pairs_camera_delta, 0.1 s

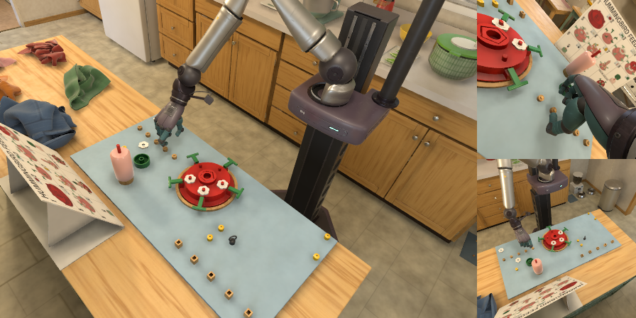R -234 -63 1130, -13 70 70, -51 56 -65, 30, tips 16 16 107, 16 78 108, 6 44 74, -10 40 66, -21 39 59. Base. Camera 843, 9 -70 -71

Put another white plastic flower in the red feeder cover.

position x=-31 y=-44 z=+49 rotation rx=+0.1 ry=+2.1 rz=+0.7 thumb thumb_x=+0 thumb_y=+0 thumb_z=+0 index index_x=+0 index_y=+0 index_z=-1 middle middle_x=+0 middle_y=+0 middle_z=+0 ring ring_x=+0 ring_y=+0 ring_z=-1 little little_x=+0 little_y=+0 little_z=+0
